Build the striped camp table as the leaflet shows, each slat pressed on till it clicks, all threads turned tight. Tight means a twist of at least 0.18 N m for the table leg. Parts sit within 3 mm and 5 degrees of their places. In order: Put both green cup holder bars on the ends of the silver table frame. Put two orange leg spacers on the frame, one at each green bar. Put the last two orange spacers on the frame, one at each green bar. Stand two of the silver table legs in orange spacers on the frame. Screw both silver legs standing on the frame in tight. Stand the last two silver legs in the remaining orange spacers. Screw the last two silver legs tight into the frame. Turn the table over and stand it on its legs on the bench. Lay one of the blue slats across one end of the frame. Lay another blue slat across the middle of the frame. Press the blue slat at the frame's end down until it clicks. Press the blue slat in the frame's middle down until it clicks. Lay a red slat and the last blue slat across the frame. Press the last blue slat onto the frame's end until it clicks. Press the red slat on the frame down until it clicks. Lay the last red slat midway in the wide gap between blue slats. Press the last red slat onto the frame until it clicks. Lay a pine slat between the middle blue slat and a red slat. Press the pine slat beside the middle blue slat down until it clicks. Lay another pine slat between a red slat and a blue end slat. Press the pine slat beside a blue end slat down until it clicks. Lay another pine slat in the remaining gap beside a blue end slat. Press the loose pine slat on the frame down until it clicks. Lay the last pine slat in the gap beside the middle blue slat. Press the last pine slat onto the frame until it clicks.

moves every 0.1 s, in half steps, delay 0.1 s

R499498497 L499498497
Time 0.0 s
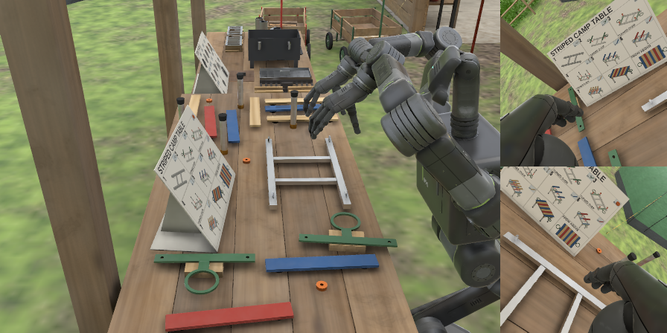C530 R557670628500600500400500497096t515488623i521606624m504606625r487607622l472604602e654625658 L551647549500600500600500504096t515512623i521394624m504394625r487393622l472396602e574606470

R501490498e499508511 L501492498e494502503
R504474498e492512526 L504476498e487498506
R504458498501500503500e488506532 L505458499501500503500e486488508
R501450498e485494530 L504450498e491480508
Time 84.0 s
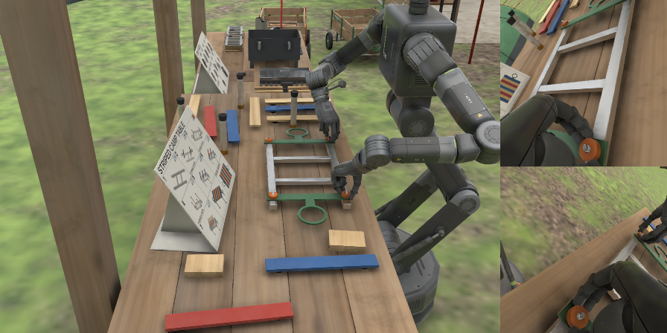C530 R571717676500600500534500406025t514525625i524565625m506565625r490543556l478542551e584679770 L570717581500600500564500423025t514474625i523434625m507434625r490457557l478459552e659661555

R494450506500502500500t501492500i500510500m500510500r500500503l500498504 L482452515500502500500t500508500i500491500m500491500r500500502
R490434513500506500500t501494500r500499503l500499503 L464436528t501506500i500493500r500503504l501502505e459474472
R486436524498510499500t501497500r500498506l501498505 L436436547r500503504l501502505
R481446533498512499500m500501500r500499504l501500503 L417448565498502499500r500501502l500500503
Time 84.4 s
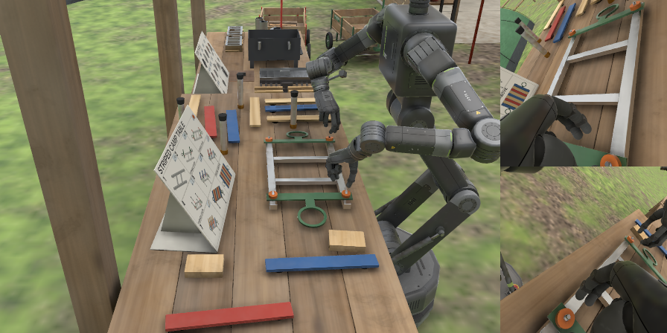C530 R569705678500600500531500405042t515518625i524574625m506575625r490542559l478540554e581675771 L565706585500600500563500423041t515481625i523426625m507425625r490459560l479460555e655658552

R480464530500512500500r500500504l500500503 L420462563497498501500r500500502l500500503
R483478525500508500500r500500502l500500502 L436474551499494502500r500500502l500500502
R487482523498506499500r500500502 L446482545502492501500l500501502
R487482523498506499500r500500502l501500501 L444484546502488501500r500500502e435536513
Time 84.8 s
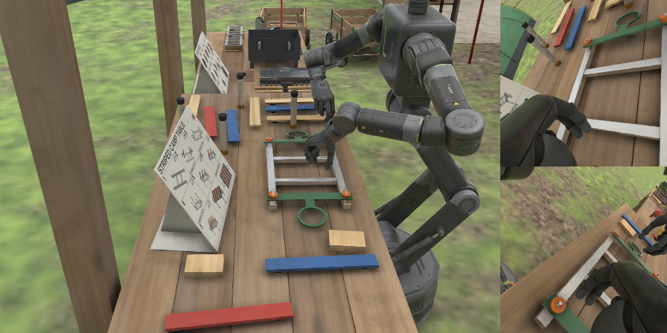C530 R566698684500600499523499403042t515518625i524575625m506575625r490541564l478540558e581671777 L549699597501600498565498424042t515482625i523425625m507425625r490460563l479460558e634647544

R484480528500508500500r500500502l501500501 L433480556499482502500r500500502e429580535
R481480533500510500500r500499501 L426478566499478502500e417586549
R474476541500512500500r500499501l500499501 L412474577499472502500r500500501l501500501e397578563
R471474546500514500500 L404474588499468502500e381570579
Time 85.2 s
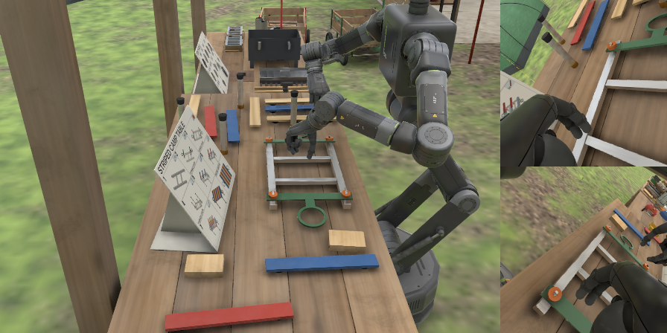C530 R562694689500600498517498401042t515518625i524575625m506575625r490541566l479540559e583668781 L535695609501600498575498434042t515482625i523425625m507425625r490460565l478461559e618659550

R468470548500514500500 L398470594499466502500e374554591
R467470550498514499500 L400468595499464502500
R467472550500514500500 L400468595501464503500
R468472551500512500500 L401468596501462503500
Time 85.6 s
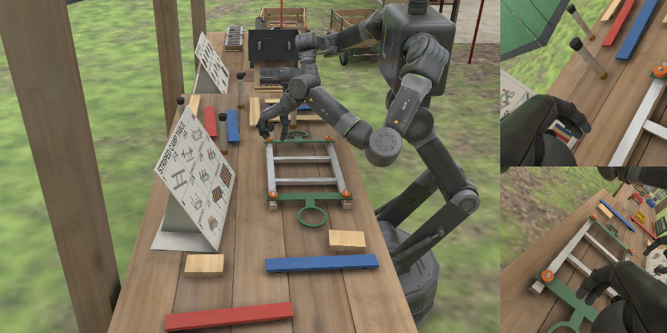C530 R555688700500600498506498400042t515518625i524575625m506575625r490540566l478539560e586663788 L513689629501600498590498455042t515482625i523425625m507425625r490460566l479461560e591671569

R468472551500510500500 L402470594501462503500
R466474552 L402470594501460503500
R463478553502502501500 L402474594501460503500
R466484552503502499500 L404478590501460503500
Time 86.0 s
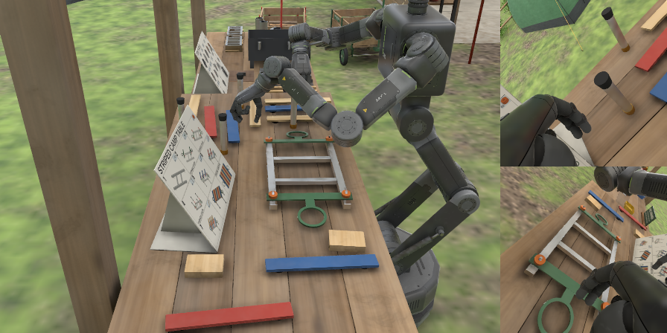C530 R547682711500600498500498400042t515518625i524575625m506575625r490540566l478539560e589658794 L491683650501600499599499483042t515482625i523425625m507424625r490460566l479461560e569669594

R470496548 L413492584502460501500
R474506541502500501500 L424508572502462501500
R482512527 L448516546501472503500
R492512509 L476518518501484503500
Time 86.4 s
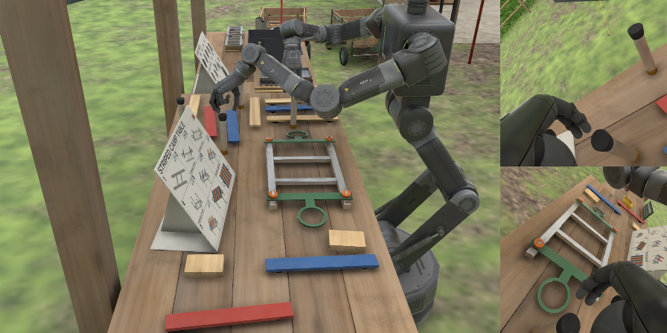C530 R540683722500600499500499400042t515518625i524575625m506575625r490540566l478539560e590655797 L473682668501600499599499511042t515482625i523425625m507424625r490460566l479461560e557658621

R498508499 L492516502502492501500
R501502498 L497508498502496501500
hold
hold
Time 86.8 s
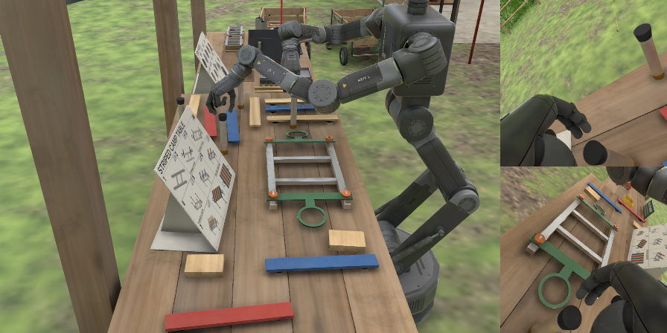C530 R539684722500600499500499400042t515518625i524575625m506575625r490540566l478539560e591655797 L470685669501600500599499517042t515482625i523425625m507424625r490460566l479461560e556656627

hold
hold
R502498497
hold
R503498495
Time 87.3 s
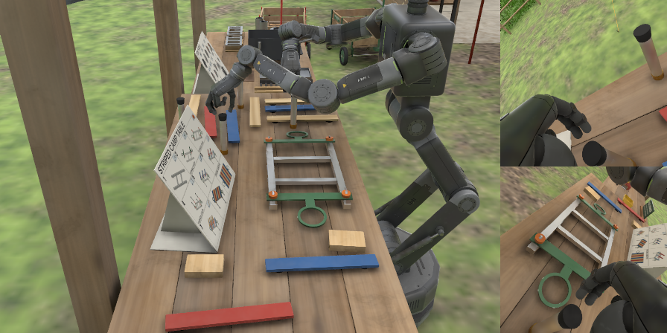C530 R539684723500600499500499400042t515518625i524575625m506575625r490540566l478539560e591655797 L470685669500600500599500517042t515482625i523425625m507424625r490460566l479461560e556656627

R506498494 L506498494
R506498494 L507498492
hold
hold
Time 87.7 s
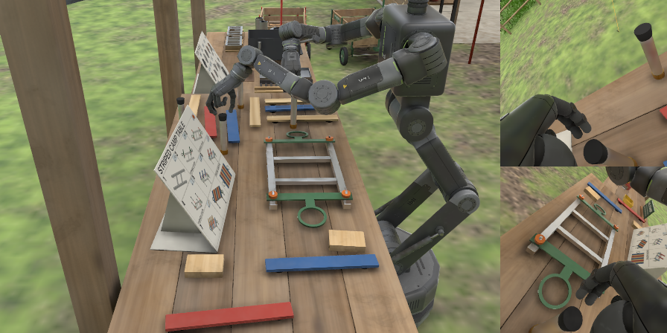C530 R540685722500600499500499400042t515518625i524575625m506575625r490540566l478539560e591655797 L471685669500600500599500517042t515482625i523425625m507424625r490460566l479461560e556657626

hold
R503514499503500499500t500504500i500496500m500496500 L500514500t500496500i500503500m500504500
R503530499t500510500i500491500m500491500 L500528500t500490500i500509500m500509500
R503528499t500513500i500488500m500488500 L501528498t500487500i500512500m500512500
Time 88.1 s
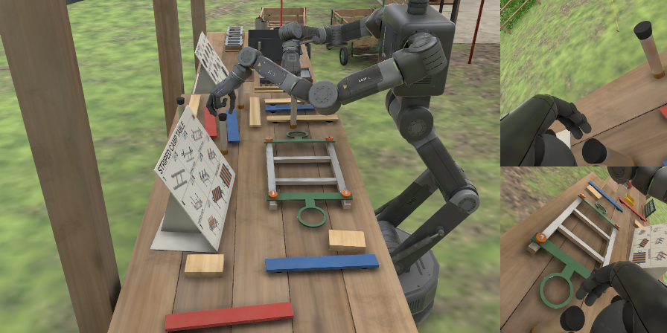C530 R540687722500600500500500400038t515520625i524573625m506573625r490540566l478539560e591656797 L470687669500600500599500517038t515480625i523427625m507427625r490460566l479461560e556657626

R503516499t500512500i500488500m500488500 L501516498t500488500i500512500m500513500
R501506498t500505498i500498499m500498499 L502506497t500495498i500502499m499503499l500500499
Rt502517494i499494497m500495496r500500497l501501498 L504504498t502482494i499505497m499506496r500499498l500500498
R501502498t503529489i498490496m499490494 Lt503470488i498510495m499510493r500500497l500500497
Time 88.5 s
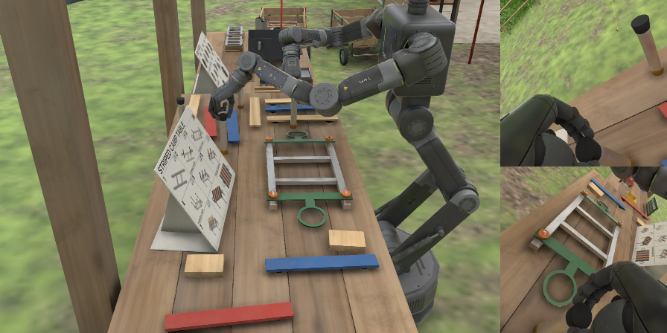C530 R540690722500600500500500400024t515526625i524565626m506566626r490540566l478539560e592657797 L470690669500600500599500517024t515474625i524435626m506434626r490460566l479461559e557658626

Rt503529488i498487495m499487494r500500497l501500497 Lt503470488i498513495m499513494r500500497
Rt503528489i497484495m499485494r500500497l501500497 Li498515495m500515494r500500497l501500497
Rr500500497 Lr500500497
Rr500500497l500500498 Lt502473489r500500497l501499498
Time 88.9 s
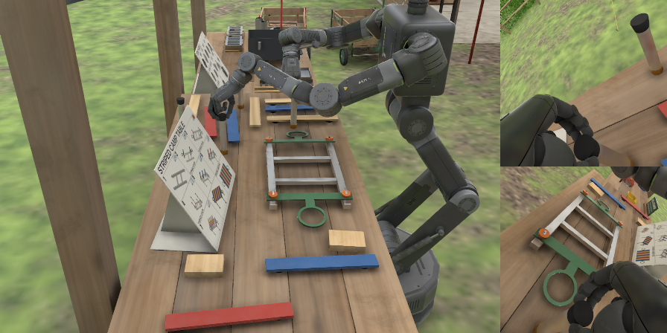C530 R540690722500600500500500400021t515530624i524566625m505566624r490540562l479539556e592657797 L470690669500600500599500517022t516470624i524434625m506434625r490460562l479461556e557659627

Rr500500497l500500498 Lr500500497l500500498
R501494498 L502494497
R501486498r500501497l500501498 L501488498r500499497l500500498
R494468499 L501472498
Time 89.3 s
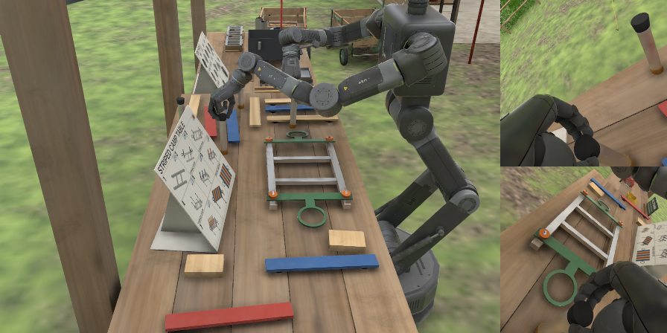C530 R540690722500600501500501400021t515529624i523566625m505565624r490540559l479540553e592657797 L470690668501600500599499517022t515471624i524434625m507433625r491460559l479461554e557659626

R481452501 L503456499
R457438503m501486495r499501499l500501499 L504448498r499499499l500499499
R435430502 L503450499
R424430496 L501460498
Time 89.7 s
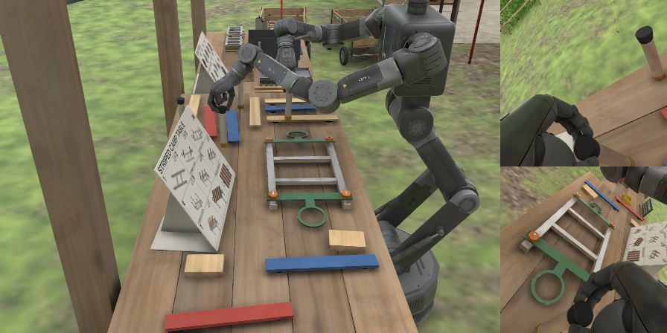C530 R533679723500600500500500400021t515529624i523566625m506565625r490541557l478541552e587655795 L471682669500600500599500517022t515471624i524434625m507433625r490459557l479460552e556656626

R423434493r500502499l500501499 L501466498r500498499l500499499
R446450494 L502478497
R470466496 L504484498
R488482498 L505490499
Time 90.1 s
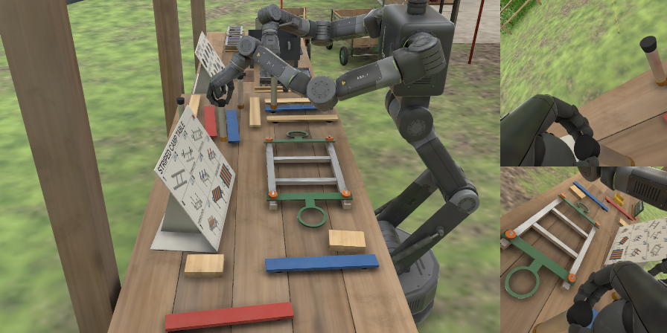C530 R518668722501600500500500400021t515529624i524566625m506566625r490543556l478542551e574649786 L470676669501600500599499517022t515471624i524434625m507433625r490457556l478459551e555653627

L503494499
hold
hold
L502498497
hold
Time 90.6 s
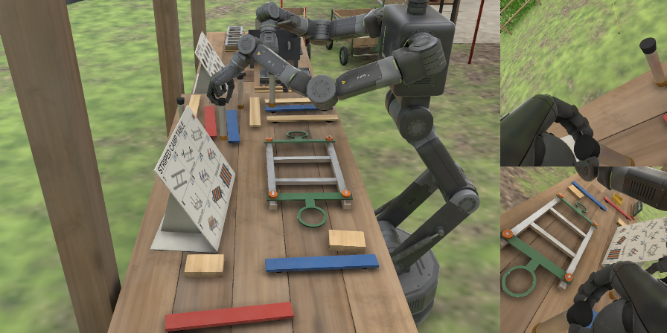C530 R517666722500600500500500400021t515529624i524566625m506566625r490543556l478542551e573648785 L470675669500600500599500517022t515471624i524434625m507433625r490457556l478459551e554652627

B498502500
B492506500
B483512500
B474519500
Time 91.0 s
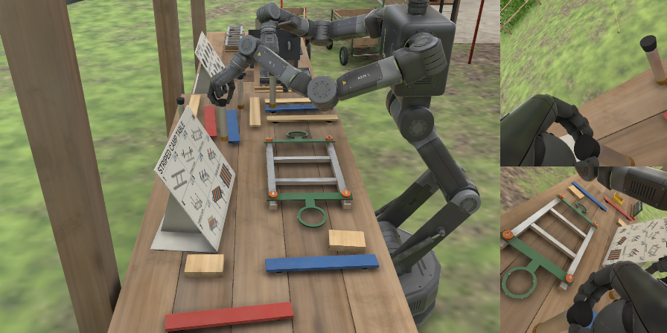C530 R519667721501600500500500400021t515529624i524566625m506566625r490543556l478542551e574648784 L472676668501600499599499517022t515471624i524434625m507433625r490457556l478459551e556652626

B466525500
B459530500
B454534500
B450537500
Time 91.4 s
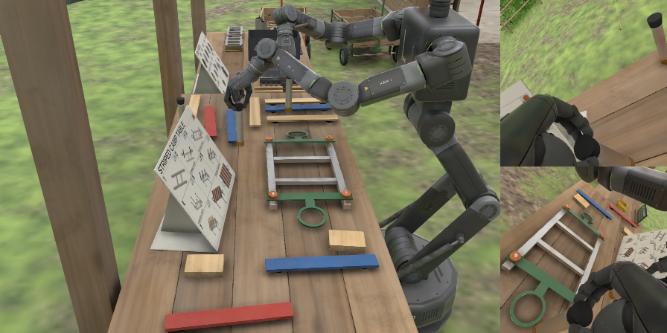C530 R536666709500600501500501400021t515529624i524566625m506566625r490543556l478542551e588648774 L489675655500600500599500517022t515471624i524434625m507433625r490457556l478459551e570653614

B449538500
B447539500
B449537500
B450537500
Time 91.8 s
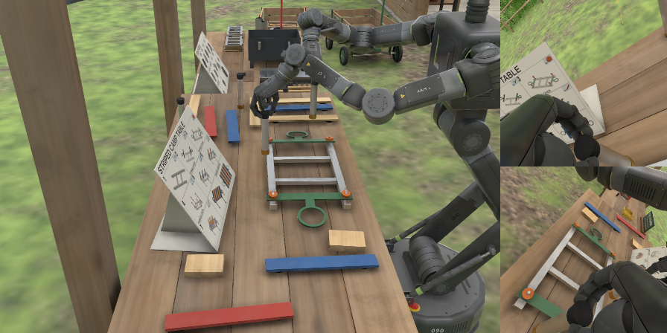C530 R558666691500600501500501400021t515529624i524566625m506566625r490543556l478542551e611648757 L511675638500600500599500517022t515471624i524434625m507433625r490457556l478459551e592652598

B455533500
B459530500
B467524500
B475519500
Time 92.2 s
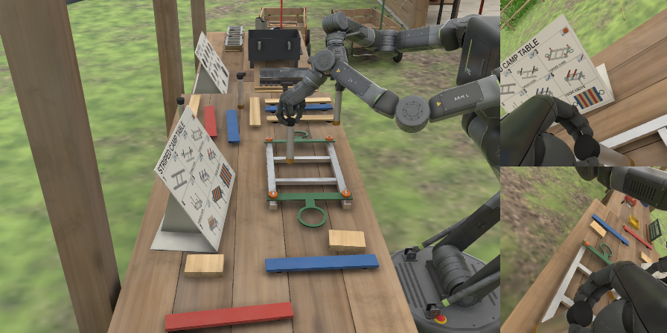C530 R578666677500600501500501400021t515529624i524566625m506566625r490543556l478542551e631648741 L531675623500600500599500517022t515471624i524434625m507433625r490457556l478459551e612652583

B483512500
B492505500
L498500503500500500500
L498500503
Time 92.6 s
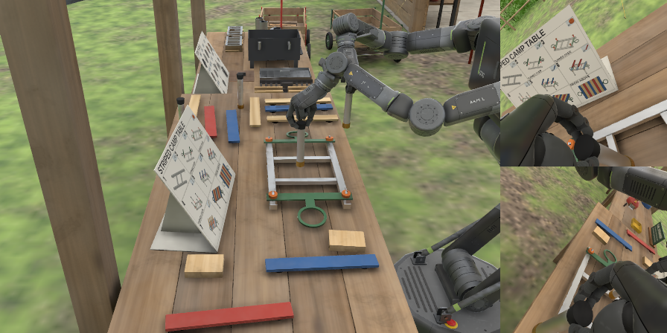C530 R584666672500600501500501400021t515529624i524566625m506566625r490543556l478542551e639648735 L537675619500600500599500517022t515471624i524434625m507433625r490457556l478459551e621652577

hold
hold
hold
hold
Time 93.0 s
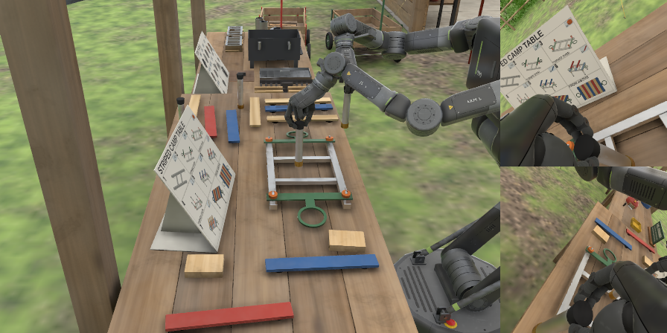C530 R583667673500600500500500400021t515529624i524566625m506566625r490543556l478542551e639648736 L536676619500600500599500517022t515471624i524434625m507433625r490457556l478459551e620652577

hold
hold
hold
R501498498500498500500 L510492487502498501500
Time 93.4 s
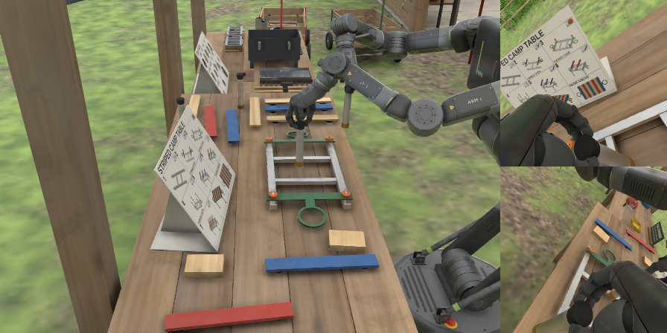C530 R583666673500600500500500400021t515529624i524566625m506566625r490543556l478542551e639648735 L536676619500600500599500517022t515471624i524434625m507433625r490457556l478459551e621652577

R498496499499496502500 L524488474503494499500
R493496500497490501500 L547492458503484499500
R485498503497480501500 L567500444504470500500
R475500504497470501500 L580506433503454499500e520534440
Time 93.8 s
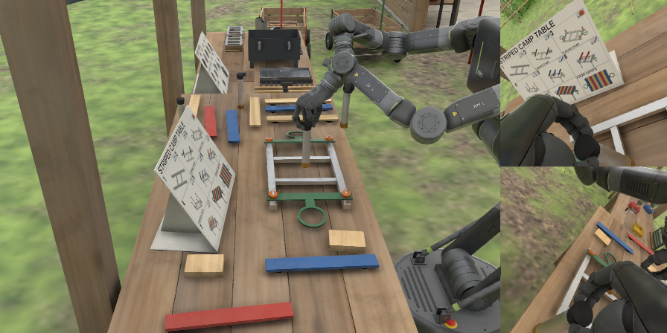C530 R582666674500600499506499400021t515529624i524566625m506566625r490543556l478542551e638648735 L543674613500600502597500525022t515471624i524434625m507433625r490457556l478459551e622656572

R469500505500464500500 L583508432501448498500e513512434
R475500504502468501500 L567504439499456497500e510506450
R483502502502476501500 L548498449498466496500e509506473
R489502503502482501500 L536490458498472496500e495474456
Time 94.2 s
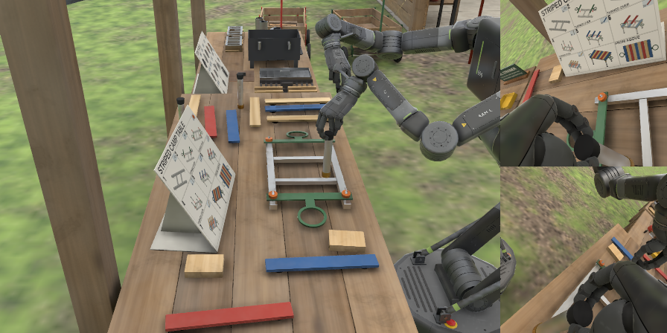C530 R576667675500600499529499404021t515529624i524566625m506566625r490543556l478542551e632645727 L558676600499600503583499556022t515471624i524434625m507433625r490457556l478459551e626662560

R489504503502478501500 L538490453498470499500e484420415
R486512501502472501500 L541490436498464499500e486386395
R485520498502468501500e476474465 L541494429499462497500e494394414
R488528500503464499500e476472465 L535500439499466497500e502422444
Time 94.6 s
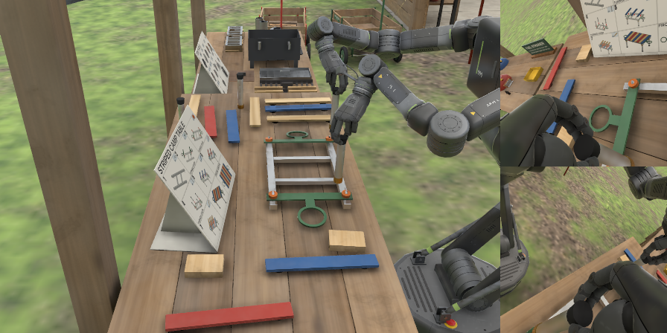C530 R573670675500600499546499411021t515529624i524566625m506566625r490543556l478542551e627642721 L566674588499600501567500574022t515470624i524434625m507433625r490457556l478459551e625649544

R492524502502468501500t504527490m499485494e480476470 L524502458499476497500e503450467
R497516501500478500500e487484479 L512500479498486499500e502472485
R501506503500488500500 L507500492500494500500e500486496
R502502501 Le499486497
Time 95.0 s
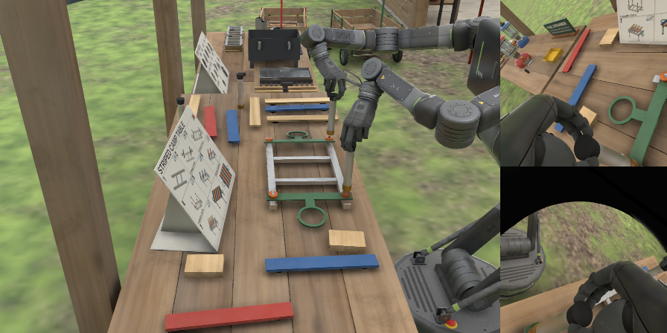C530 R571675675501600500563500422021t516529624i524566625m506565625r490543556l478542551e624637716 L570675581500600500555500583022t515470624i524434625m507433625r490457556l478459551e625637535

hold
hold
hold
hold
hold
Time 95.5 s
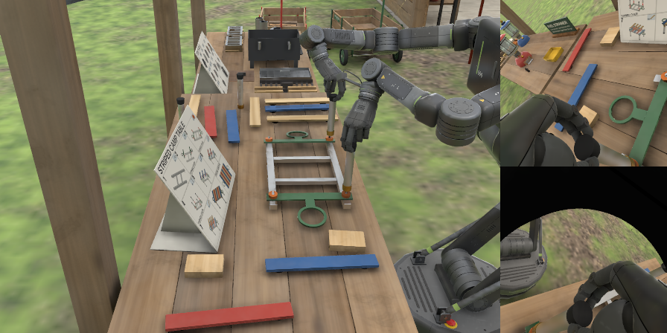C530 R571675676500600500564500423021t516529624i524566625m506565625r490543556l478542551e623637715 L570675581500600500555500584022t515470624i524434625m507433625r490457556l478459551e625635535

R503496502t502528490
L503498502
R503498502
hold
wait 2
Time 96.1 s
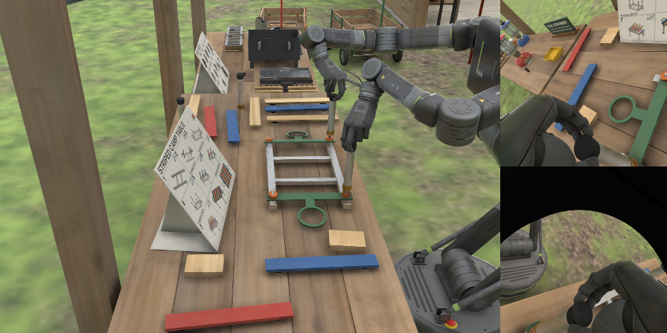C530 R571675676500600500564500423021t516529624i524565625m506565625r490543556l478542551e623637715 L571675581500600500555500584022t515470624i524434625m507433625r490457556l478459551e625635535

R502498501 L502498501498500499500
R502500501 L501500503e493486508
R500502500 L500502504497500501500e494484506
R500504500t501528490 L501504503e497492505
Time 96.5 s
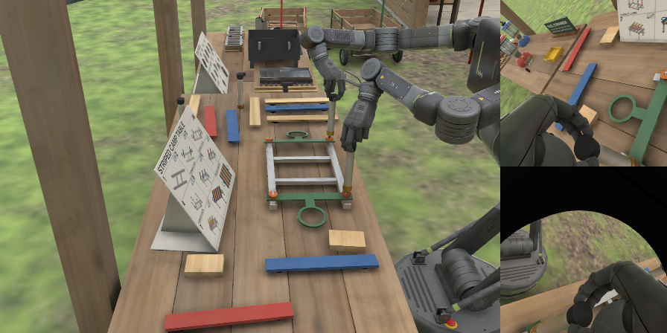C530 R570676676500600500564500423021t516529624i524565625m506565625r490543556l478542551e623637715 L570676581500600499555501584022t515470624i524434625m507433625r490457556l478459551e625634535

R502506501 L502506501e499494502
R504508500 L503508499e498490499
R504508500 L503506499e498488499
R503506499 L503506499e498486499
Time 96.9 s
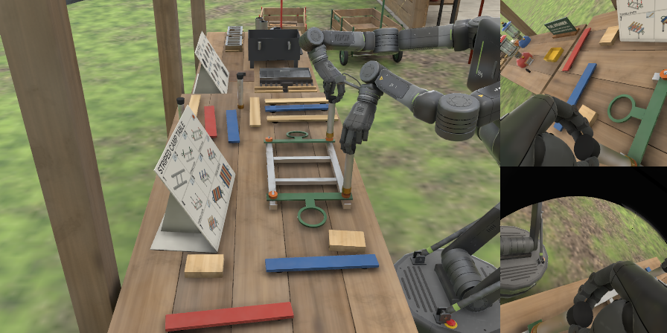C530 R570678676500600500564500423021t514528624i523565625m506565625r490543556l478542551e623638715 L570678582500600499555501584022t515470624i524434625m507433625r490457556l478459551e624632535

hold
R503500499 L503500499
hold
hold
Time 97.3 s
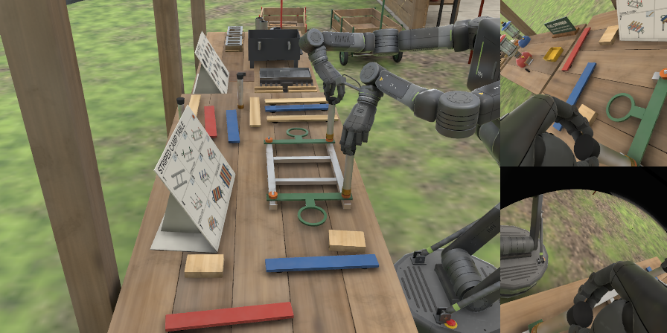C530 R570679676500600500564500423021t514528624i523565625m506565625r490543556l478542551e623639715 L570679581500600499555501584022t515470624i524434625m507433625r490457556l478459551e624630535

hold
R502498501500512500500 L502498501500510500500e502490497
R502498501500526500500 L503498499500526500500e508476482
R502498501499544502500 L503500499500544500500
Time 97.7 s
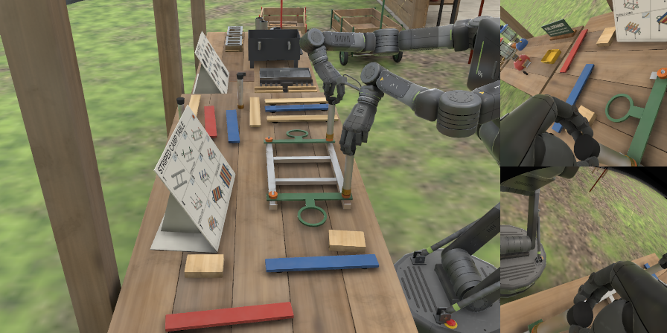C530 R570679676500600500559500419021t514529624i523565625m506565625r490543556l478542551e624639716 L570679582500600499559501580022t515470624i524434625m507433625r490457556l478459551e625630535

R504498500499560502500 L504500500500560500500
R504498500500580500500t504528489 L504500500500580500500
R503498502498598499500e560520580 L504500500501598498500
R503498502498608499500 L505500499501606498500
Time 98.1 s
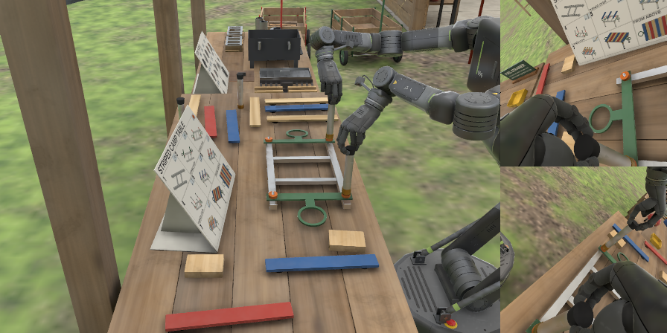C530 R570679676500600500513500401021t513528624i523565625m506565625r490543556l478542551e631644727 L570679581500600498591501541022t515470624i524434625m507434625r490457556l478459551e631627525

R504498500500606500500 L505500499502606501500
R504498500499596502500 L504500498502596501500
R504498500499588502500 L504500498503588499500
R504498500500584500500e521508516 L503500499501582498500e518494485
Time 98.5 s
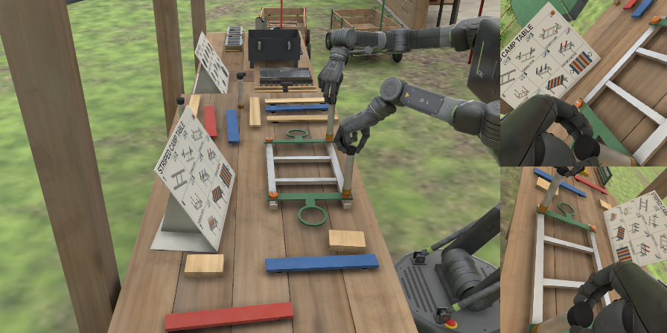C530 R571679676500600500442500419021t513529624i523565625m506565625r490543556l478542551e643645741 L571679581499600499595501468022t516470624i524434625m507434625r490457556l478459551e642627512

R503498499500580500500t506528490 L501500498502578501500
R503498499500578500500 L501500498502578501500
R503498499500578500500 L501500498500578500500
R503498499500580500500 L501500498500580500500e471512527
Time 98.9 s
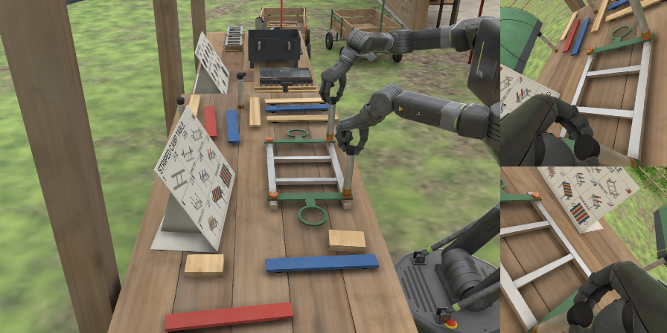C530 R571679676500600499406500465021t514529624i523565625m506565625r490543556l478542551e646647743 L571679581499600500561501421022t516470624i524434625m507434625r490457556l478459551e644627510

R503498499500584500500 L501500498500584500500
R501498498500594500500 L501500498500594500500
R502498497500600500500 L501500498500600500500e440510569
R502498497501590498500 L501498498500592500500
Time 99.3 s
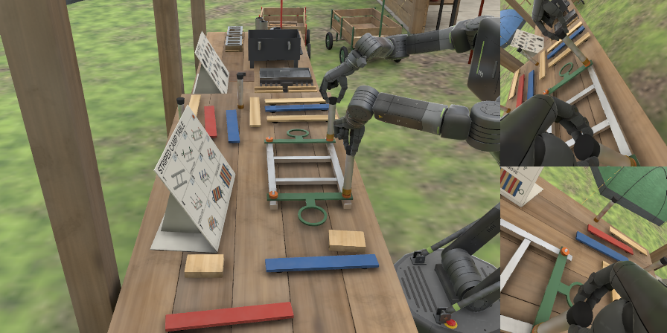C530 R571679676499600498404500530021t515528624i523565625m506565625r490543556l478542551e640650735 L571679581500600501500501400022t516470623i524434625m507434625r490457556l478459551e637630518

R501498498501576498500 L503498499500578500500
R502498497501568498500e460476449 L503498499500568500500
R503498495501562498500e457426471 L503498499499562502500
R502498497501556498500e461406480 L503498499497556501500
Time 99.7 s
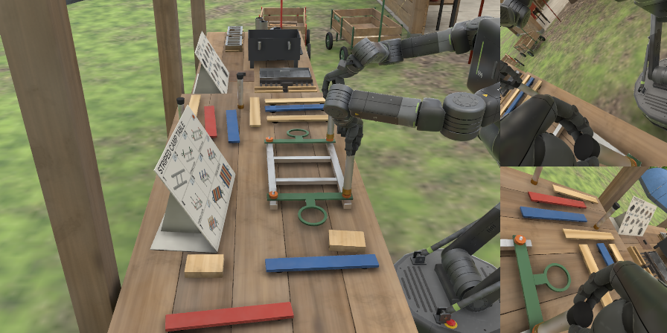C530 R571679676499600499435500576021t514529624i523565625m506565625r490543556l478542551e631650723 L570679581501600502447502416022t516470624i524434625m507434625r490457556l478459551e626630532

R503498499501538498500e476434486 L503498499498538499500
hold
R503498499500502500500
hold
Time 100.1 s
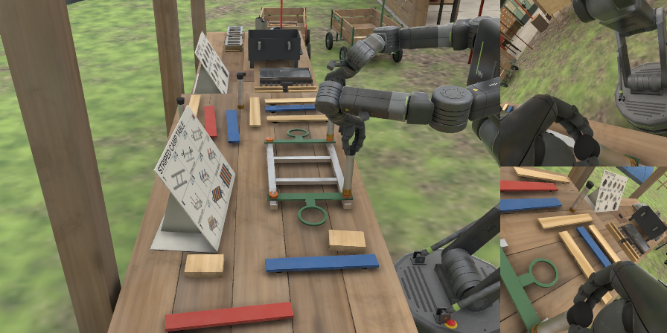C530 R571679676499600499453500588021t515528624i523565625m506565625r490543556l478542551e625637720 L570679581501600501429502429022t516471624i524434625m507434625r490457556l478459551e621629541

Rt503525492i498487496m500488495 Lt501477492i498513496m499513495
R501498498500496500500t501511497i499494498m500495498 L503498499500494500500t500490498i499506499m500506498
R501498498500490500500t500499500i500501500m500501500e500484507 L503498499500488500500t500501500i500499500m501500500
R503498499500476500500t500499500i500501500e506468522 L503500499499476502500m500499500
R503498499500460500500t500498500i500501500m500501500e512458532 L503500499499460502500t501501500i500498500m500498500
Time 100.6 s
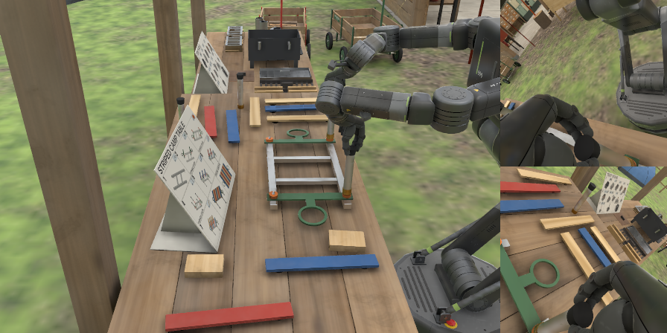C530 R571679676499600499450500587023t515528624i524566625m506566625r490543556l478542551e626636721 L570679581501600501432502427024t515472624i524434625m507433625r490457556l478459551e622629540

R503498499501432498500t500498500i500502500m500502500 L504500498499432502500t501501500i500498500m500498500
R503498499501406498500t500496500i500504500m500504500 L504498500499406502500t501502500i500497500m500498500e556502410
R504498500500394500500m500504500r500499502l500499501 L504496500499394502500m500498500
R503496502500392500500i500502500m501503500r500498506l501498505 L503496502501392503500i500499500
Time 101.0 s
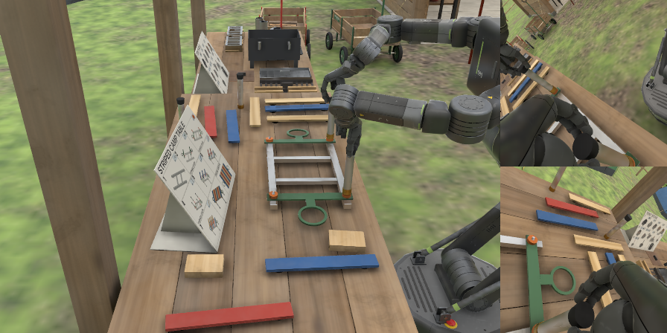C530 R571679676501600500416500554029t515525624i524569625m506569625r490543556l478542551e631630732 L570679580500600499473499404029t516474624i524431625m507430625r490457556l478459551e630630526

R501498503499404502500m501501500r500499504l501497505 L502496504502402501500t500502500i500501500r500501502l500501501e552484442
R501498503497414501500r500497504l501498505 L501498503502412501500m500501500r500502504l500500502
R501498503498418499500m500499500r500498504l500499504 L501498503502418501500i500500501r500501503l500501503
R499498502500422500500l500500503 L502498501502422501500i500499500m499500500r500502506l501502506
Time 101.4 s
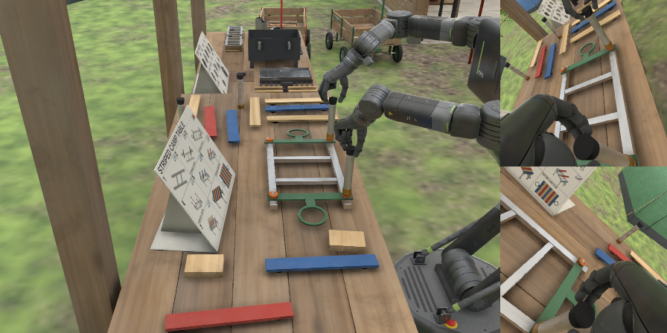C530 R572679676500600501401500484034t515522624i524571625m507571625r490541561l479539556e642629744 L571679581500600499545499411031t516476624i524430625m507429625r490458558l478459552e641627513

R500498500499426502500 L503496499502426501500t499501500i500499500r500501505
R502498501497426501500r500501502 L503498499500426500500r500501505l500500503
R502498501498422499500l501500501 L502498501500422500500r500500502l500500502
R502498501500418500500e479502481 L501496503502418501500r500500502
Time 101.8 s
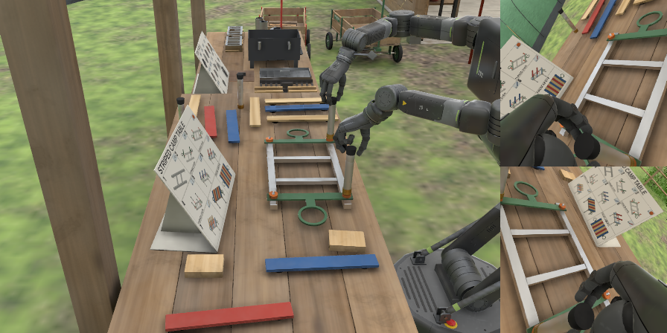C530 R571679676500600500426500433033t515522624i524571625m506571625r490540565l478539559e645630746 L571679581500600499586500448033t515477624i524430625m506429625r490460564l479461557e644624510

R500498500500416500500 L499496502502414501500
R500498500500404500500 L500498500500404500500l501500501
R503500499500394500500e443508435 L501498498500396500500
R503498499499390502500 L502500501500390500500e438504575
